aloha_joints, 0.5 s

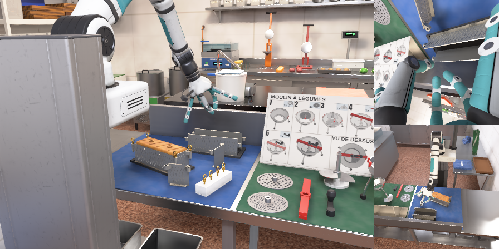R joints 0 48 94 -48 31 25, 696 -101 210, 25 -39 -89, 94 30 14, 26, tips 0 -21 147, 113 -36 129, 13 17 147, -13 17 147, -113 -37 129. Torso joints 926. Base. Camera -588 -529 552, 88 37 -29, 38 -92 -2
[0.008, 0.839, 1.634, -0.840, 0.544, 0.428, 0.17, 0.000, -0.021, 0.147, 0.113, -0.036, 0.129, 0.013, 0.017, 0.147, -0.013, 0.017, 0.147, -0.113, -0.037, 0.129, 0.926, 0.000, 0.000, 0.000]

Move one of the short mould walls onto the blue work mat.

[0.175, 0.789, 1.879, -0.816, 0.109, -0.224, 0.17, 0.000, -0.021, 0.146, 0.112, -0.036, 0.130, 0.012, 0.017, 0.147, -0.013, 0.017, 0.147, -0.112, -0.037, 0.130, 0.926, 0.000, 0.000, 0.000]
